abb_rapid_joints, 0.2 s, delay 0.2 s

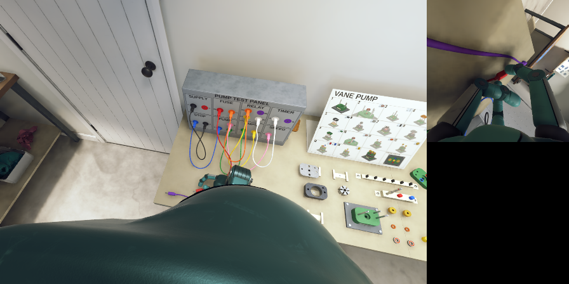R joints -3 -4 87 10 -85 -102, 316 142 857, -18 75 -64, -15 62 77, 35, tips 0 29 106, 21 12 153, -21 12 152. Torso joints 836. Base. Head 18 61. Camera 93 21 1713, 47 15 -87, 32 -95 0
MoveAbsJ [-2.8,-4.0,86.6,10.1,-84.5,-101.6], vmax, fine, tool0;
g_MoveTo 34.8;
Set_thumb [0.0,29.4,106.4];
Set_index [20.6,11.9,152.5];
Set_middle [-20.8,12.0,152.3];
Set_torso [835.7];
Set_base [0.0,0.0,0.0];
Set_head [18.4,60.5];

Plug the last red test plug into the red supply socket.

MoveAbsJ [-2.8,-4.0,86.7,10.0,-84.5,-101.6], vmax, fine, tool0;
g_MoveTo 6.5;
Set_thumb [0.0,29.3,106.4];
Set_index [-2.1,-1.3,141.1];
Set_middle [2.3,-1.4,140.5];
Set_head [18.3,60.5];
